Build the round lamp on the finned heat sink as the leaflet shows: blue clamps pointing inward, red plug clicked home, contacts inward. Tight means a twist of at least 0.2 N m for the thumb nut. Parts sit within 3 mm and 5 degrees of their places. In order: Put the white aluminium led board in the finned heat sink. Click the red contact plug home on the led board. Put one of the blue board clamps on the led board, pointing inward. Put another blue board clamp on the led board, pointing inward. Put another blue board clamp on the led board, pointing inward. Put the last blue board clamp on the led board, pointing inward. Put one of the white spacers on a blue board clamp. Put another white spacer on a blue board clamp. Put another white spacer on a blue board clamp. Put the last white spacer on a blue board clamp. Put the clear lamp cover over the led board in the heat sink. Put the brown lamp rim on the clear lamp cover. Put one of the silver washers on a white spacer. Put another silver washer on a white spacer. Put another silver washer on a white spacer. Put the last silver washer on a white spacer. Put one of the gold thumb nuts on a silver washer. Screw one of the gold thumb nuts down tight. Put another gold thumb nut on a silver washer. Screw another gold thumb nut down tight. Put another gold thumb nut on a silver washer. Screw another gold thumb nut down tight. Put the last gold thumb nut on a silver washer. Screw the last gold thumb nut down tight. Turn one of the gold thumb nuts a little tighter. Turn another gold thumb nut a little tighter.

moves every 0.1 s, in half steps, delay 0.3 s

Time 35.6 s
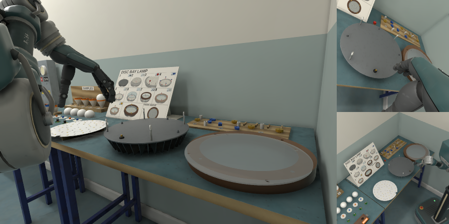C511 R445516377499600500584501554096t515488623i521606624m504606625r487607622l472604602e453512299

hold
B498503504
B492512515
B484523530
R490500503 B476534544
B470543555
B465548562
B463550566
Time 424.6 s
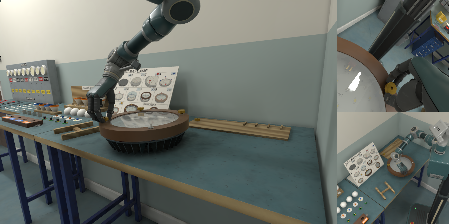C511 R444537412500600498428498431018t514531624i524563625m506564624r490540561l479540554e512453383

R496500498502588500500e526480432
R496498498502576500500
R496500498500566500500t502509498m500496499r499501499l500501499
R496500498500558500500t502507499i499496499m500497499
R496500498500556498500r500502499
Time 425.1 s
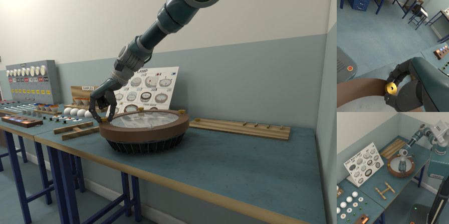C511 R444537412499600498401499513018t515531624i524564625m506564625r490541557l479540552e520450364

R496500498500554498500t502508498i499497499l500501500
R496500498500552500500
R496500498500552500500t502510497i499496499
R496500498500554500500m500496498
R496500498500556500500t503511497i499495499m500495498
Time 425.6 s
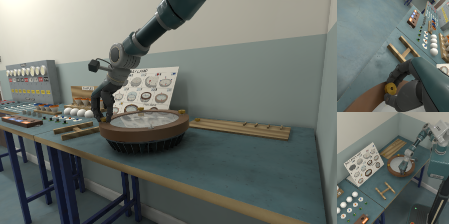C511 R444537412499600498420500560019t515530624i524564625m506564625r490543556l478542551e521451355

R496500498500558500500
R496500500500560498500
R496498500500566498500
R496498500500576500500e480552507
R496500500500584500500
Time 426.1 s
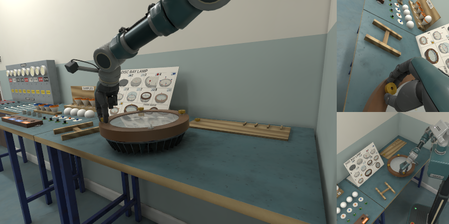C511 R443537412499600498461501592018t515531624i523564625m506564625r490543556l478542551e519459349

R496500500500592498500
R496498500500598498500
R496498500498598498500e429592538
R496498500498590498500
R496498500498556496500
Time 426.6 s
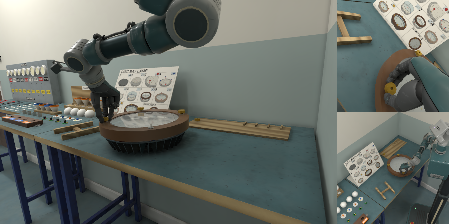C511 R443537412498600499538501593018t515531624i523564625m506564625r490543556l478542551e509479353

hold
hold
R498498500500500500500
Rt502507498i500497499m500497499
hold
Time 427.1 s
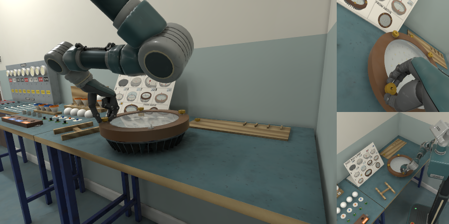C511 R443537412499600499573501569018t515531624i523564625m506564625r490543556l478542551e499490357

Rt501506498
R496498498498496500500t500502500i499499500m500499500
R496496498500486500500t501500500i499501500m500501500
R498496500500446500500t500499500i500502500m500501500
R498498500500406500500t500498500i500502500m500502500e578406471
R500500496500388500500t500498500i500503500m500502500
R500500496500386500500t499495500i500505500m500505500r500499501l500499501
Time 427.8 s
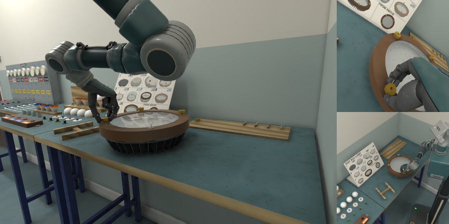C511 R443537412499600499559502580021t516529624i523564625m506566625r490543556l478542551e503486356

R500498498502392502500m500503500r500499504l500500503
R498498498500402502500m500502500l501498505
R498500498500416502500t500499500m500501500r500499507l500499503
R500500500500426502500e517446515
R500498500500436502500r500499505l501499503
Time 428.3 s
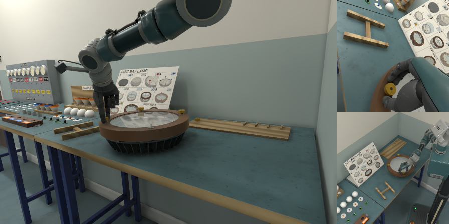C511 R443537412500600498466502594031t515523625i524570625m506570625r490542559l478541554e519461349

R498498502502442502500
R498500500500446502500l501499503
R498500500500446500500l500500502
R498498500500446500500
R496498498500444500500
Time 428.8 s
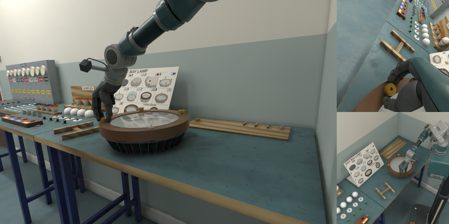C511 R444537412499600498419500559032t515523625i524570625m506570625r491540566l479539558e521450355

R496500498500438500500
R496500498500428500500
R496498500500410500500
R494498500500394502500e471514578
R494498500500386502500
